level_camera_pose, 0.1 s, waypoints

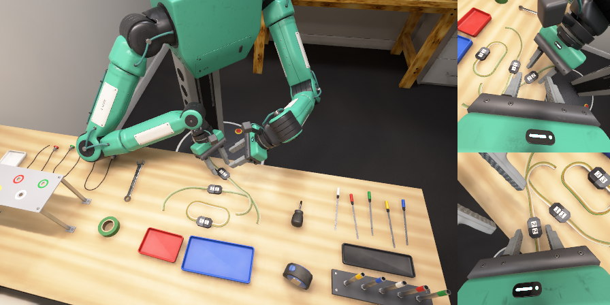R -60 762 496, 36 86 -37, -72 0 -69, 50. L -12 689 483, -71 70 1, 1 -1 100, 50. Camera 798, -3 81 59, 100 4 0
R485691374536586463428500431050 L497672371429570501501499600050

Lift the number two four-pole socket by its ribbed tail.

hold
